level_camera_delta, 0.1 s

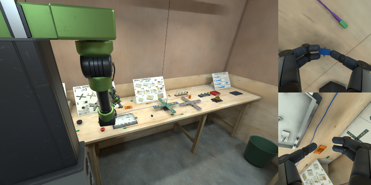R -214 629 992, -3 92 39, -86 -22 47, 35, tips 0 -27 129, 12 26 130, -12 26 130. L -1118 688 607, -2 100 -2, -60 -2 -80, 22, tips 0 21 129, 12 -19 130, -12 -17 130. Base. Camera 1543, 1 42 91, 100 -1 0

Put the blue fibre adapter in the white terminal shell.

R500500500500500500501t500500501i500500501m500500501 L500479500500500500497t500498499i500502500m500500500
